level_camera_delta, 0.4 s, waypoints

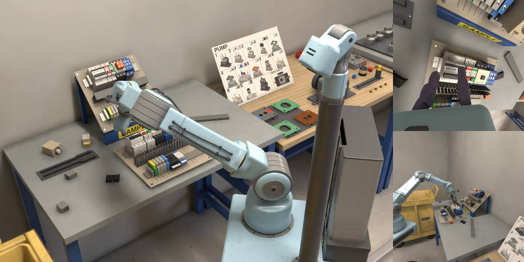R -281 955 1497, -10 91 41, 38 -34 86, 37. Base. Camera 1089, -2 55 83, 100 3 0

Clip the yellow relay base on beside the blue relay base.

R428494525515541527500 B500500500
